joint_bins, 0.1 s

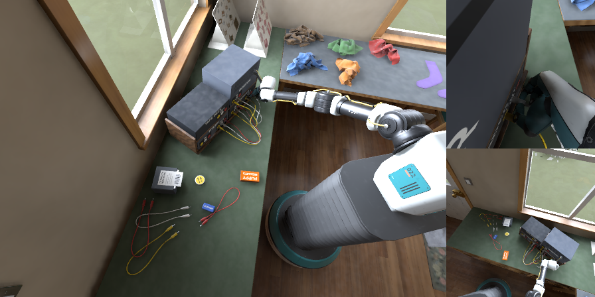R joints 8 56 50 35 -59 127, 316 -786 47, 57 -8 -82, -67 -62 -41, 0, tips 18 36 106, 19 57 108, 7 45 63, -10 43 56, -22 42 51. Torso joints 366. Base. Camera 715 83 1054, -13 -46 -88, -98 21 3

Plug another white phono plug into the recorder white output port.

128 128 128 128 128 128 7 128 126 128 128 130 128 128 128 128 128 128 128 128 128 128 128 128 128 128
